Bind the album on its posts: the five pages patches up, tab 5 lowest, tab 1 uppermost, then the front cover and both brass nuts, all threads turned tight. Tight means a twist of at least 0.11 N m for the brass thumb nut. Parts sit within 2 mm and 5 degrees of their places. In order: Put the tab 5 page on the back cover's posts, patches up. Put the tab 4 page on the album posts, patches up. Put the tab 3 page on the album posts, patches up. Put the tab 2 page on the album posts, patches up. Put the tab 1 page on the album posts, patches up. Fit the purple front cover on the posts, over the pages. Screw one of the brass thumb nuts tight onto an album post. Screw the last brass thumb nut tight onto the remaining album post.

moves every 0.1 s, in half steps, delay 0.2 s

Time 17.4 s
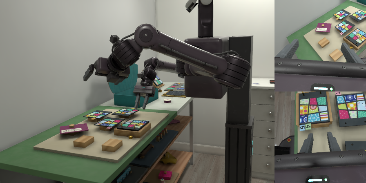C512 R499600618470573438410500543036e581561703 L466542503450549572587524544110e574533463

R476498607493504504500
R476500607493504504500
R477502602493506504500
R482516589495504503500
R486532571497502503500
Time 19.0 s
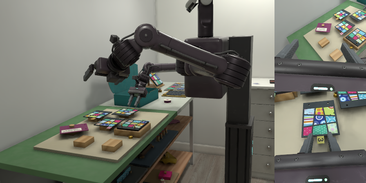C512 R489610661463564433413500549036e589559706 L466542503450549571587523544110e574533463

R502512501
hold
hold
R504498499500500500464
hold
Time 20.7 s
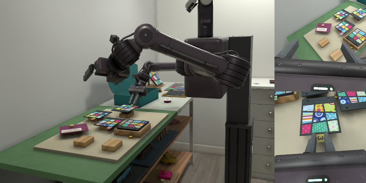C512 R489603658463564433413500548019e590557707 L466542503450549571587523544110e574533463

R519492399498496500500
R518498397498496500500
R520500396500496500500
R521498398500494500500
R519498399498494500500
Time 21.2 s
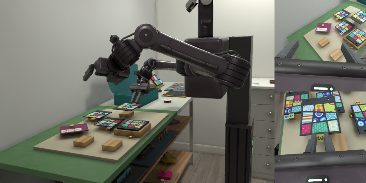C512 R494599631465565432411500545019e586562704 L466542503450549571587523544110e574533463

R519500401498496500500
R521506407500496500500
R517512418500496500500
R513520443
R509526469
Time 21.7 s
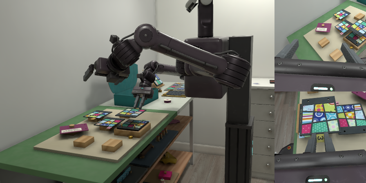C512 R498600604469565430409500541019e576569697 L466542503450549571587523544110e574533463

R505516488
R504504499
hold
hold
R500500502
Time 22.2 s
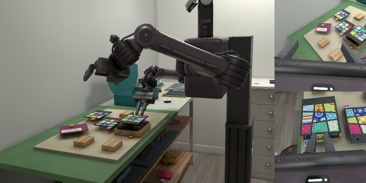C512 R499604598469564430409500541019e576571695 L466542503450549571587524544110e574533463

R500504502
R502506501
R504508501
R502508501
R502508501
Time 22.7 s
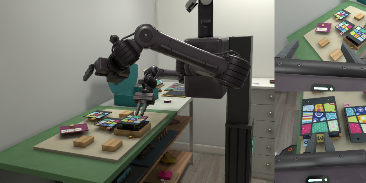C512 R499606598469564430409500541019e576571695 L466542503450549572587523544110e574533463

R502508500
R502508500
hold
hold
hold
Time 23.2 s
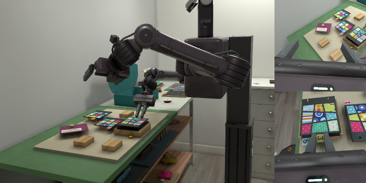C512 R499608598469564430409500541019e576572695 L466542503450549572587523544110e574533463

R502508501
R502514501500500500513
R504510501
hold
R502498501
hold
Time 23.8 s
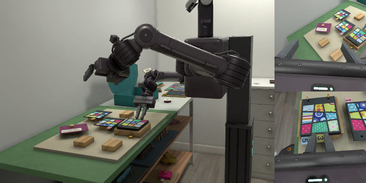C512 R499610598469565430409500541026e577573694 L466542503450549572587523544110e574533463

hold
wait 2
R502484500
R502468500
R502454501
R502446501
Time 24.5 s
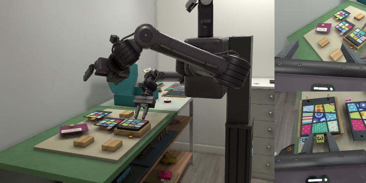C512 R499608598469564430409500541032e576572695 L466542503450549572587523544110e574533463

R504452501
R504466499
R502480500
hold
hold
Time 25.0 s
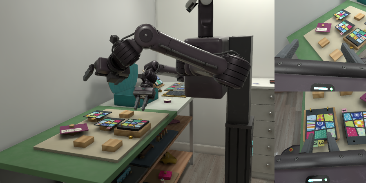C512 R499596597469565430409500541032e573568696 L466542503450549572587523544110e574533463

hold
hold
hold
R502500501
hold
R502500501
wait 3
B500500506
B499501517
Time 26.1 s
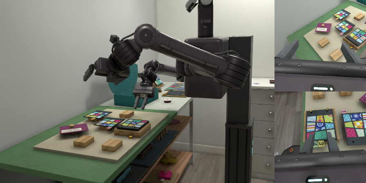C512 R499597598469565430409500541032e573568696 L466542503450549572587523544110e574533463

B498502529
B497502540
B497502550
B496502559
B495503565
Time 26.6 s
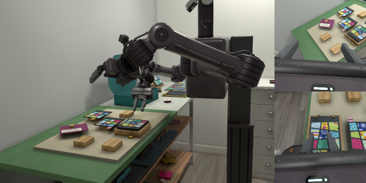C512 R498596584478565427404500529032e560568691 L477542487442549565581523554110e589533461

B495503570
B495503574
B495503576
B495504575
B495503573
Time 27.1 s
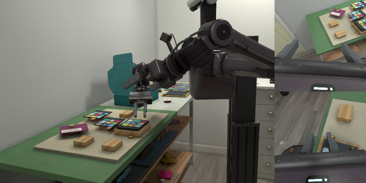C512 R502596556499565424400500502032e532568675 L508542456426549547563523574110e623533461

B496503569
B496503563
B496503555
B497502546
B498501536
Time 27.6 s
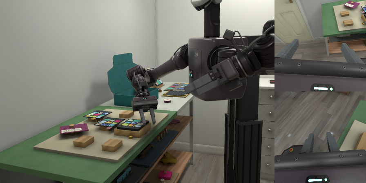C512 R512597531518565426403500477032e511568654 L543542436417549527542523588110e653533470

B498501524
B499501512
hold
hold
hold
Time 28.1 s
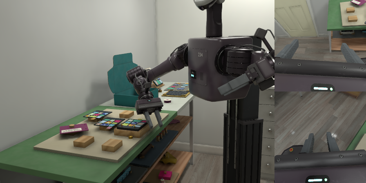C512 R517596524524565427405500469032e506568646 L556542431415549520535524591110e662533474

hold
hold
R488500517502504500504
R470500536504508501500
R452502559504512501500
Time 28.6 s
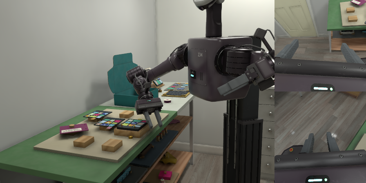C512 R516597525523565428405500470032e506568647 L555542431415549520535523591110e662533474

R439502572506518501500
R433502582508520500500
R428502583509520502500
R428504583509520502500
R428504583509520502500
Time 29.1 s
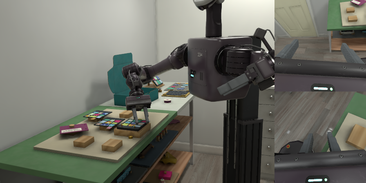C512 R499597544511570429401501486036e512561663 L555542431415549520535524591110e662533474

R428504585508520500500
R428504585508520500500
R428504585509518502500
R430502585511518502500
R430502585510520500500
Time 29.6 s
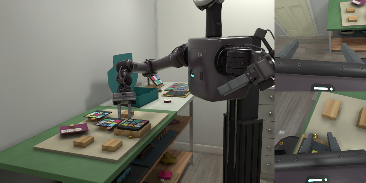C512 R478599567497576435400500505036e519553676 L555542431415549520535523591110e662533474

R428504585508522498500
R430504585508520498500
R430502585510520498500
R428502587510520498500
R430504587508520498500
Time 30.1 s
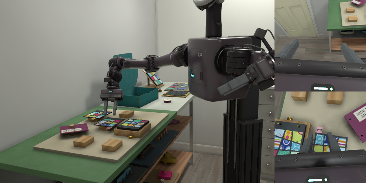C512 R458600591487581443403501524036e522548680 L555542431415549520535523591110e662533474

R432504584508520498500
R433506582510520498500
R439518572508518500500
R451532561506514501500
R470538538504508499500
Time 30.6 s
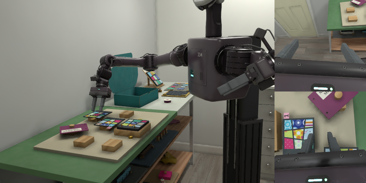C512 R439602613479585452409501541036e520547679 L555542431415549520535524591110e662533474

R488536517502504500500
R498522507
hold
R504500499
hold
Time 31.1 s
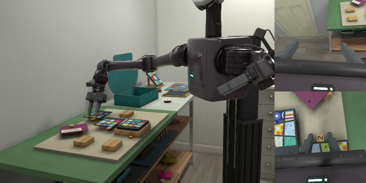C512 R435610619478586455411500545036e519548677 L555542431415549520535524591110e662533474

hold
hold
R502498500
hold
hold
R502498500
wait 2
R502504501
R502512501
R502516501
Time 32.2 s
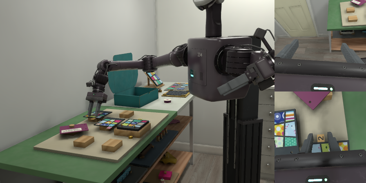C512 R435610618477586455411500545036e519549677 L555542431415549520535524591110e662533474

R500514502
hold
R502502501
R502500501500500500464
hold
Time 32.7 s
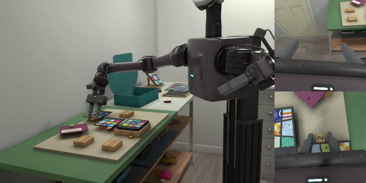C512 R435613618477586455411500545036e519549677 L555542431415549520535524591110e662533474

hold
hold
hold
hold
hold
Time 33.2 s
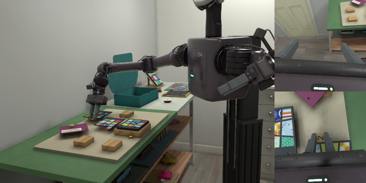C512 R435613619478586455411500545019e519549677 L555542431415549520535524591110e662533474

hold
R502476500
R504456499500504500500
R510446498502514501500
R516448496502524500500
R519462495500532500500
R521480495498536500500
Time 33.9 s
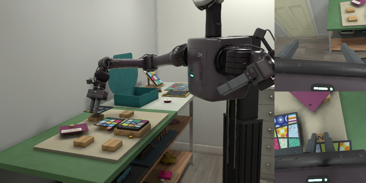C512 R437603618473587458416500554019e521546680 L555542431415549520535524591110e662533474

R521492495498538500500
R521496495500538500500
R521498495500536500500
R523500494500536500500
R524498496500538500500
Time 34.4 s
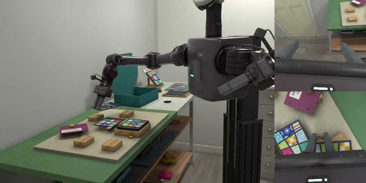C512 R442600616460587470440500580019e527545684 L555542431415549520535524591110e662533474

R524498496500538500500
R524500496500536500500
R523500494500536500500
R524500496500538500500
R524500496500538500500e475502481
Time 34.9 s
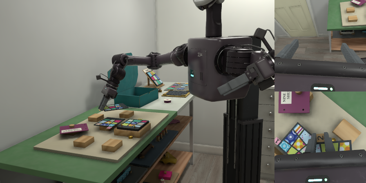C512 R448600614452586486472500596019e526546683 L555542431415549520535524591110e662533474

R526498496500536500500e470492478
R526498496500536498500e465484475
R524500496500534498500e463464476
R519500495500530500500e463442476
R520498497500528500500e465430475
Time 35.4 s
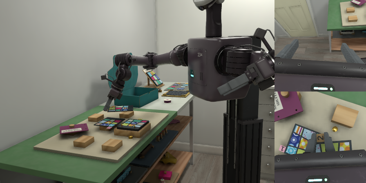C512 R455600613450587503506500600019e518542678 L555542431415549520535523591110e662533474

R522500499500530498500e465424465
R525500500500534500500e465420457
R526500498500536500500e464420445
R526498498501538498500e466424436
R527498500501538498500e471430433
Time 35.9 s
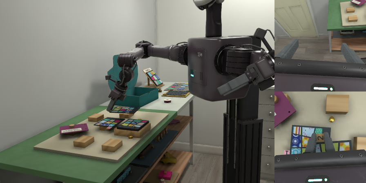C512 R461601611452586517535501594019e509521668 L555542431415549520535523591110e662533474

R529500499500538500500e478440433
R528498497500538500500e482448434
R528498497500538500500e486458435
R530500495500538500500e489464439
R530500495500538500500e494464440
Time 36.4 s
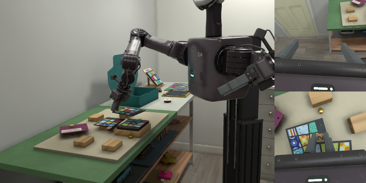C512 R468600610462586534566500575019e503505650 L555542431415549520535524591110e662533474

R530500495498536500500e498464441
R530500495498536500500e502466442
R530498495500538500500e503470446
R530498495500538498500e506474449
R530500495500538498500e509474451
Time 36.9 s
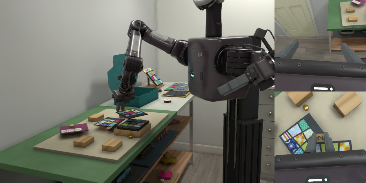C512 R476600608476586545588501547019e503496634 L555542431415549520535523591110e662533474

R530500495500536500500e510478454
R530500495500536500500e503492470
R529500493498538500500e498502482
R529500493498538500500e501496479
R531498492500536500500e502496481
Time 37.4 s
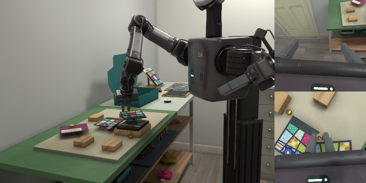C512 R483600606493586550599501512019e504492624 L555542431415549520535523591110e662533474

R531498492500536500500e498506492
R531500492500538498500e494512499
R529504493500538498500
R527508493500536500500e493508498
R525516494500530500500e498502490
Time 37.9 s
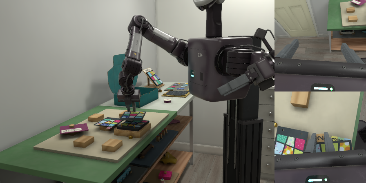C512 R491601603512586549597500476019e503493623 L555542431415549520535523591110e662533474

R519520495498522500500e496508493
R512514497498512500500
hold
hold
L501498504
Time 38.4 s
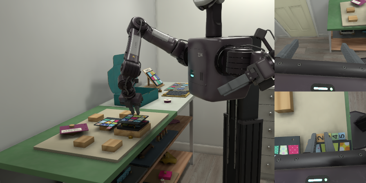C512 R495604602520586546591500460019e503494622 L555542431415549520535523591110e662533474

hold
hold
R501500504
hold
R501500504
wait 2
R500500502
R500504502
R501508504
R501508504
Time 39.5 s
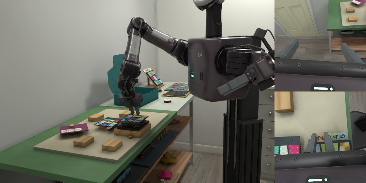C512 R495605602520586546592500460019e502495622 L555542431415549520535523591110e662533474

R500508502
R500510502
R502510501
R502510501
R500510502
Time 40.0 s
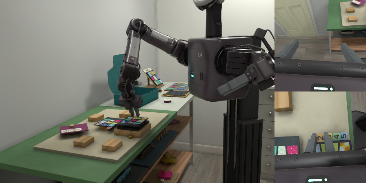C512 R495608602520586546592500460019e501496621 L555542431415549520535523591110e662533474

R501508504
R503504503
hold
hold
R500500502
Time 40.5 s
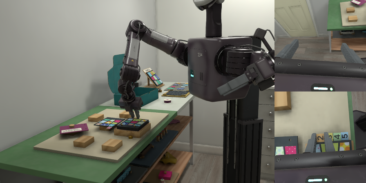C512 R495609602520586546592500460019e501498621 L555542431415549520535523591110e662533474

R500500502500500500513
hold
hold
hold
hold
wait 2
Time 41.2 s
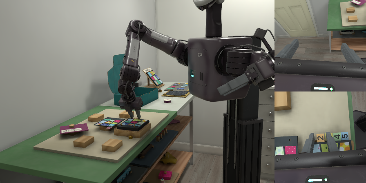C512 R495610602520586546592500460032e501498621 L555542431415549520535523591110e662533474

hold
R500482500500500500504
R493464496498500500500
R471460480495500503500
R446466462493502504500
R428480449491502504500e503498460
R420494443489502505500e499510453
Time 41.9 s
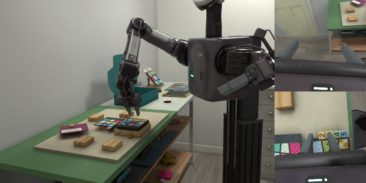C512 R490603599519588544591501460036e503494620 L555542431415549520535524591110e662533474

R418502444487502505500e495520452
R421506447487502505500
R431518455489502507500
R446532462491500504500
R468538477495500503500
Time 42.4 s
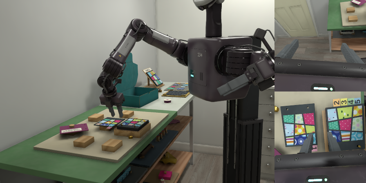C512 R468602583516593534591500457036e501500607 L555542431415549520535523591110e662533474

R486536491
R498520500
R503506503
hold
hold
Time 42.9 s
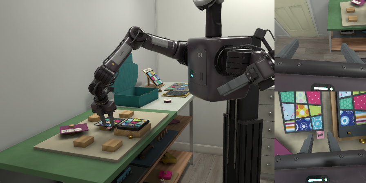C512 R462610578515594531590500457036e499507603 L555542431415549520535523591110e662533474

R500506502
R500512502
R501514504
R503512503e492520502
R502506501
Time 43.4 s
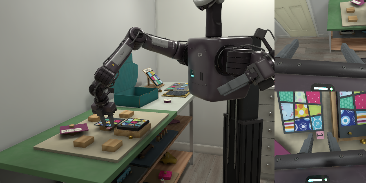C512 R462612578514594531590500457036e499508603 L555542431415549520535523591110e662533474

hold
hold
R503500503500500500464
hold
hold
hold
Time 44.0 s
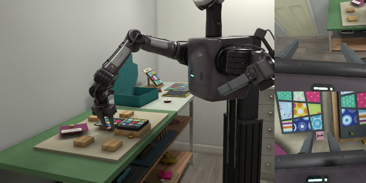C512 R462614578514594531590500457036e498510604 L555542431415549520535523591110e662533474

hold
hold
hold
hold
R502478501
R503458503500498500500
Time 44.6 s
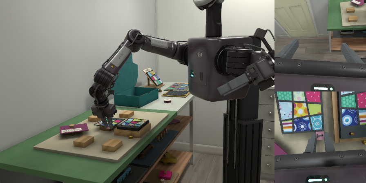C512 R462614578514594531590500457019e498510604 L555542431415549520535523591110e662533474

R506448507500488500500
R507448513500476500500
R508462517500468500500
R510480516500464500500
R510492514500464500500e512474507
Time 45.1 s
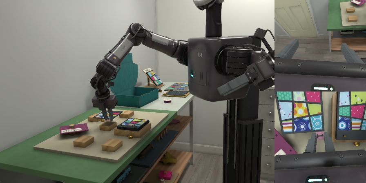C512 R463602580509594533596500472019e501500608 L555542431415549520535523591110e662533474

R510496514500464500500e510478508
R512498514500464500500e503490520
R512500514500464500500e498496525
R510500516500464500500e503490520
R510498514500464500500e506486517
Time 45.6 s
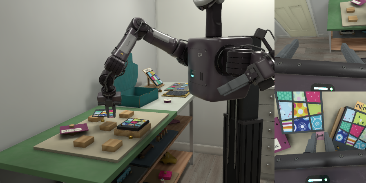C512 R466601583497594534600500507019e503495613 L555542431415549520535523591110e662533474

R510498514500464500500e500496527
R511498512500464500500e499498529
R512500514500464500500
R510500514500464500500e501496529
R509500512500464500500e498504535
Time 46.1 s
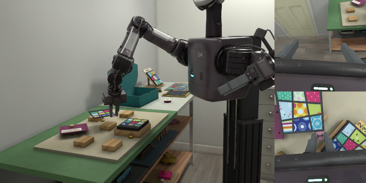C512 R468601586486594531591500542019e504493621 L555542431415549520535523591110e662533474

R511498512500464500500e502500533
R511498512500464500500e504498532
R511498512500464500500e499506539
R511500512500464500500e501506539
R511500512500464500500e505500536
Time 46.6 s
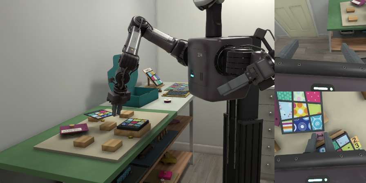C512 R471601589476594524571500571019e504493631 L555542431415549520535523591110e662533474

R511500512500464502500e502510543
R511498512500464502500e502516549
R513500511500464500500e501524555
R513500511500464500500e504522550
R511500512500464500500e509516545
